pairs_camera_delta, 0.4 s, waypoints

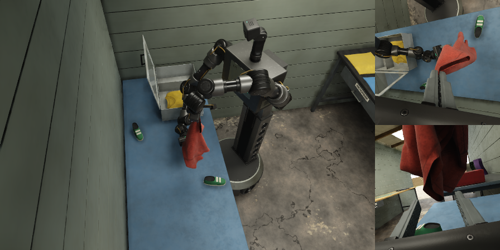R 28 159 1867, 34 59 -74, -94 27 -21, 60. L 48 -46 1461, 7 27 96, -19 95 -25, 2. Base. Camera 1772, 0 -60 -80

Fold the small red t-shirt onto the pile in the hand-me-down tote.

R: position x=+12 y=+21 z=-23 grip=-3 | L: position x=+0 y=+0 z=+0 rotation rx=+0.0 ry=+0.0 rz=+0.1 grip=-1 | base forward=+0 left=+0 turn_left=+0.0
